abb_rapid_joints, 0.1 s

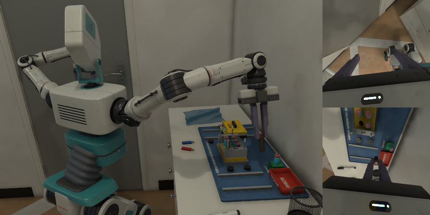R joints 31 129 -39 75 -74 99 -71, 149 -730 168, -19 -20 -96, 54 -84 6, 17. L joints -12 117 39 114 -55 100 -141, 334 338 157, 0 0 -100, 0 -100 0, 128. Torso joints 203. Base. Camera -716 -867 610, 79 50 -37, 52 -85 -6
T_ROB_R: MoveAbsJ [31.3,128.6,-39.5,75.2,-74.2,98.6,-70.6], vmax, fine, tool0;
T_ROB_R: g_MoveTo 17.1;
T_ROB_L: MoveAbsJ [-11.9,117.1,38.9,114.1,-55.0,99.8,-140.6], vmax, fine, tool0;
T_ROB_L: g_MoveTo 128.0;
Set_torso [203.2];
Set_base [0.0,0.0,0.0];

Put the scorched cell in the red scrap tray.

T_ROB_R: MoveAbsJ [29.8,126.3,-44.3,73.8,-80.7,92.4,-72.1], vmax, fine, tool0;
T_ROB_R: g_MoveTo 12.2;
Set_base [-0.2,0.0,0.0];
